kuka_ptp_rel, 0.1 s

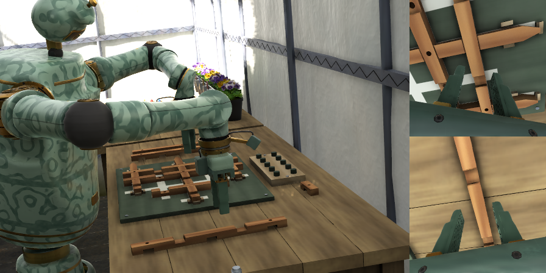R joints 105 50 -99 101 -121 100 1, 523 -257 63, 0 0 -100, 33 -94 0, 42. L joints 117 64 -112 134 117 -95 88, 390 257 68, 0 0 -100, 17 99 0, 37. Torso joints 233. Base. Camera 667 -1535 515, -12 97 -23, 99 10 -10

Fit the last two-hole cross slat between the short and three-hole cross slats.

R: PTP_REL {A1 -0.52, A2 -0.01, A3 -0.08, A4 -0.17, A5 -0.15, A6 -0.53, A7 0.13}
L: PTP_REL {A1 -0.07, A2 0.32, A3 1.26, A4 -0.52, A5 1.36, A6 -1.23, A7 -7.42}
